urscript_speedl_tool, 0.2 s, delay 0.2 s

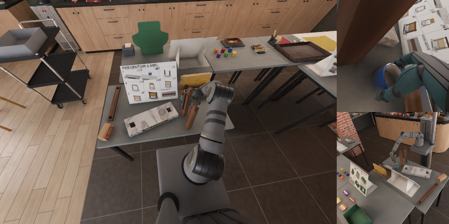R 142 744 568, 0 100 0, -93 0 36, 65, tips 12 2 105, 18 79 106, 4 79 105. Base. Camera 771, 0 84 55, 100 0 0

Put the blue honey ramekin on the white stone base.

speedl(in_tool([0.002, 0.005, -0.002, 0.00, 0.00, 0.00]), a=5)
rq_move(64)
set_thumb([-0.001, 0.022, 0.001])
set_index([0.000, -0.022, 0.000])
set_middle([0.000, -0.026, 0.000])
set_base([0.000, 0.000, 0.00])
